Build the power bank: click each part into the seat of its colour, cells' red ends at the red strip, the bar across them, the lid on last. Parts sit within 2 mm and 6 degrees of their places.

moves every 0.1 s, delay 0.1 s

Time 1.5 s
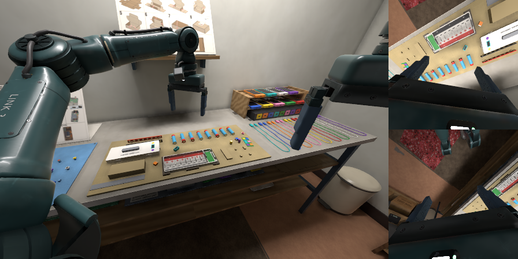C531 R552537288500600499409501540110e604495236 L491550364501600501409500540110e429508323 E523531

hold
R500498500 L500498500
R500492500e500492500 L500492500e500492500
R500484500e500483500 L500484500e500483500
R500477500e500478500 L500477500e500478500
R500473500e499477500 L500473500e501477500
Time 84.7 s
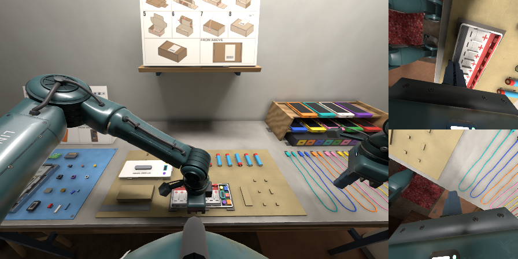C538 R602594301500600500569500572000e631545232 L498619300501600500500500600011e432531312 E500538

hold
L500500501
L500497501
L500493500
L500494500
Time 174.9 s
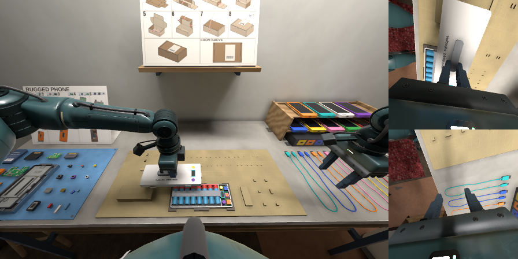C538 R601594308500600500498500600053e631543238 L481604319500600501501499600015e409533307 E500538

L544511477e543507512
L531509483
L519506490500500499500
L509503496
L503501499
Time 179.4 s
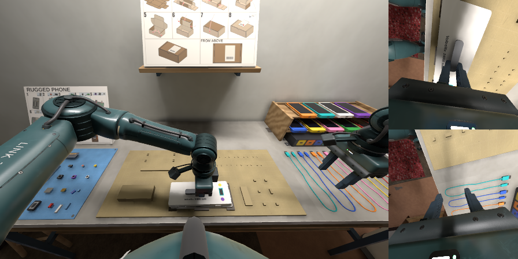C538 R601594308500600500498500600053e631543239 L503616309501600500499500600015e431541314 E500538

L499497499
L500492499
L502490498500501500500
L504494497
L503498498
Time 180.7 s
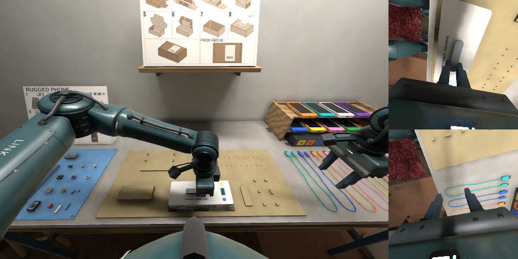C538 R601594308500600500498500600053e631543238 L504612308501600501500499600015e431539313 E500538

L500507500502500500500
L501506500
L501504501
L502502503
L502502504
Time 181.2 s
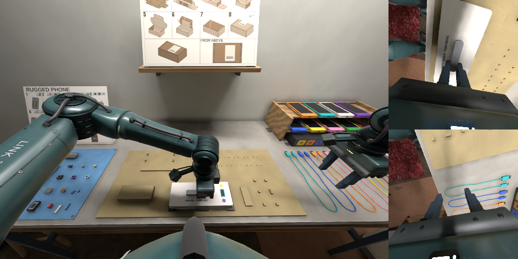C538 R601594308500600500498500600053e631543238 L504615308501600503500497600015e432540313 E500538

L502502504
L500501503499500500500
L500500502499500500500
L499500501499500500500
L499501500
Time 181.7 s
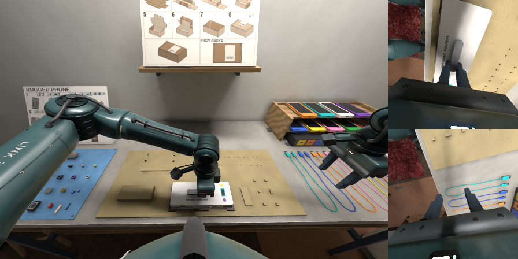C538 R601594308500600500498500600053e631543238 L505616309501600501500499600015e432541314 E500538

hold
hold
L499506500
L499511500
L499513500
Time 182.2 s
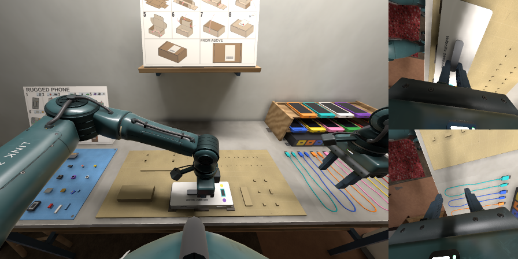C538 R601594308500600500498500600053e631543239 L505616309501600501500499600015e432541314 E500538

L499516500
L499516500
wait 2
L499508500
L499502500499500500510
L499500500499500500507e500495500
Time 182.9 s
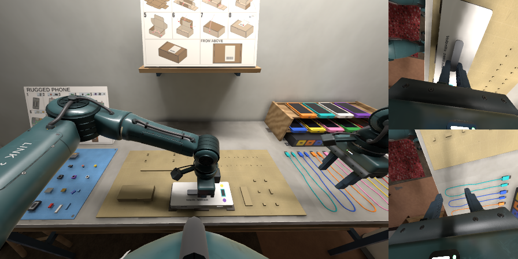C538 R601594308500600500498500600053e631543239 L505616309501600501500499600015e432541314 E500538

Re500500501 L499500501500500500500e501496500
hold
L500499500
L500493500
L499486500
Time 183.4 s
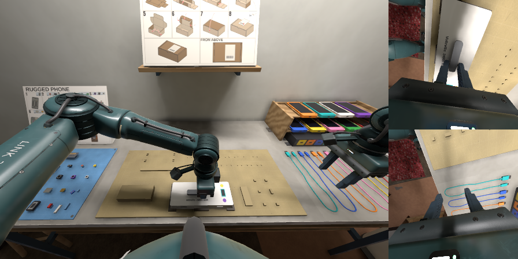C538 R601594308500600500498500600053e631543238 L505616309501600500500500600022e432540313 E500538

L493477499
L483469498500500500538
L466459498
L452452497
L446452496e443473476
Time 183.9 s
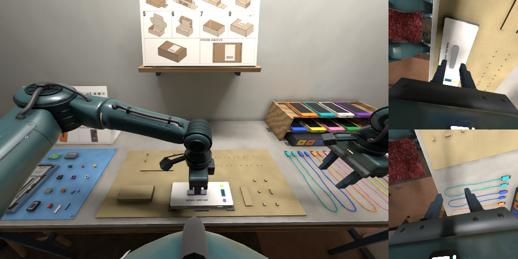C538 R601594308499600500498500600053e631543238 L497602308501600501500499600036e423533311 E500538

L446460495e446480472
L450480495e451492472
L457499496
L469507498
L481505499
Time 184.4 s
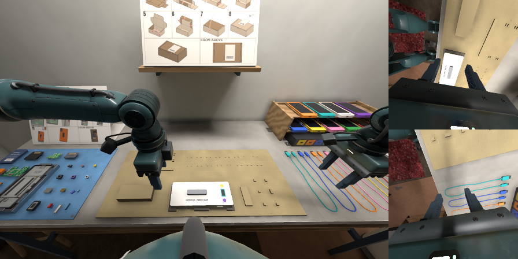C538 R601594308499600500498500600053e631543238 L471586306501600501500499600060e396525298 E500538

L491502499
hold
L500501500
hold
hold
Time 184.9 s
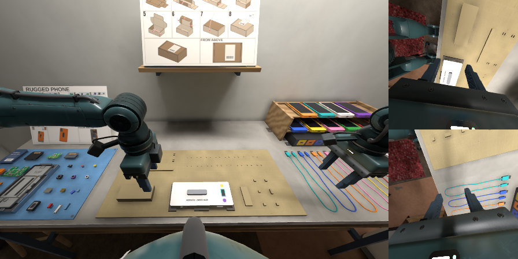C538 R601594308500600500498500600053e631543238 L465588306501600501500499600060e391527295 E500538

hold
hold
hold
hold
hold
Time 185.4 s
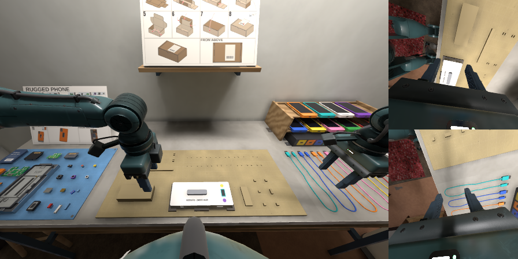C538 R601594308500600500498500600053e631543238 L465588306501600501500499600060e391527295 E500538

hold
hold
hold
hold
hold
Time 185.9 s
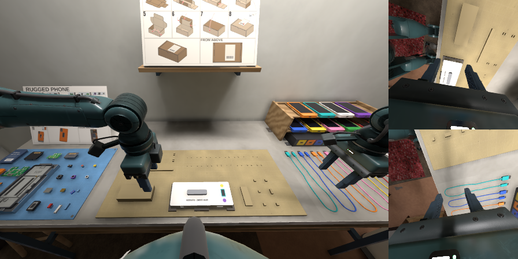C538 R601594308500600500498500600053e631543238 L465588306501600501500499600060e391527295 E500538

done
